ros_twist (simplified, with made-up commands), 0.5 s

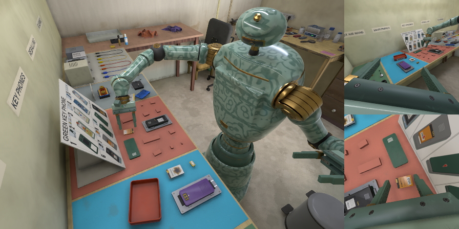R 632 -187 46, 11 46 -88, 97 -24 -1, 63. L 218 403 209, 86 -51 -7, -49 -77 -40, 110. Base. Camera 719 467 675, -35 -66 -66, -89 46 0

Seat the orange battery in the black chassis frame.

right_twist: {linear: {x: 0.003, y: 0.000, z: -0.017}, angular: {x: -0.01, y: 0.00, z: 0.01}}
right_gripper: {position: 0.063}
left_twist: {linear: {x: 0.000, y: 0.000, z: 0.000}, angular: {x: 0.00, y: 0.00, z: 0.00}}
left_gripper: {position: 0.110}
cmd_vel: {linear: {x: 0.000, y: 0.000}, angular: {z: 0.000}}
